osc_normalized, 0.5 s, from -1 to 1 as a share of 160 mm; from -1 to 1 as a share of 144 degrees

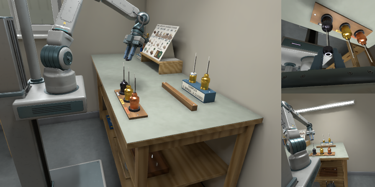R 416 35 219, -44 -25 -86, 50 -87 0, 24. Base. Camera 155 -950 432, 30 87 -39, 95 -32 2

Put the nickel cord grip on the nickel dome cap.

[-0.132, -0.076, -0.079, 0.000, 0.000, 0.000, 0.75, 0.000, 0.000, 0.000]
